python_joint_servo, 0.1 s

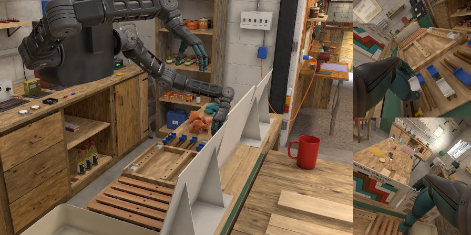R joints 121 17 -100 84 -95 77 -112, 592 9 590, 0 0 -100, 100 0 0, 96, tips 15 -12 123, 21 106 124, 4 106 125, -13 107 122. L joints 14 44 0 57 85 -90 -104, 445 506 115, 2 -9 -100, -21 97 -10, 42, tips 15 -18 124, 24 -75 125, 7 -75 125, -10 -43 55. Torso joints 603. Base. Camera 1283 -1053 866, -54 76 -35, 81 58 2
right.servo_j([2.110, 0.294, -1.752, 1.471, -1.653, 1.350, -1.946])
right.gripper.move(0.096)
right.move_thumb(0.015, -0.012, 0.123)
right.move_index(0.021, 0.106, 0.124)
right.move_middle(0.004, 0.106, 0.125)
right.move_ring(-0.013, 0.107, 0.122)
left.servo_j([0.249, 0.775, 0.007, 0.993, 1.481, -1.573, -1.823])
left.gripper.move(0.042)
left.move_thumb(0.015, -0.018, 0.124)
left.move_index(0.024, -0.075, 0.125)
left.move_middle(0.007, -0.075, 0.125)
left.move_ring(-0.010, -0.043, 0.055)
torso.move(0.603)
base.move(0.000, 0.000, 0.000)

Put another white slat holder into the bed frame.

left.servo_j([0.236, 0.735, -0.010, 1.089, 1.462, -1.541, -1.731])
left.gripper.move(0.027)
left.move_thumb(0.017, -0.039, 0.119)
left.move_index(0.023, -0.064, 0.123)
left.move_middle(0.006, -0.065, 0.122)
left.move_ring(-0.010, -0.044, 0.055)
